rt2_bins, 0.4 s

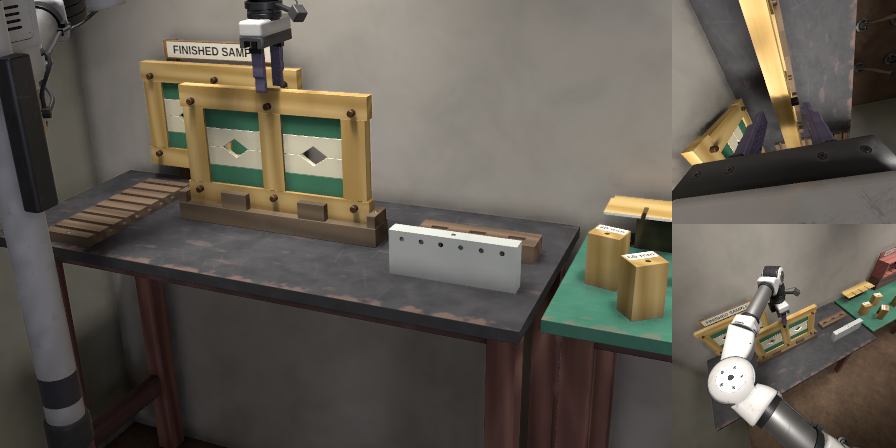R 823 -59 294, 0 0 -100, -100 0 0, 50. Base. Camera -528 -890 630, 82 43 -37, 45 -89 -4

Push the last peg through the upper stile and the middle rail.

0 128 128 116 128 128 128 138 128 128 128
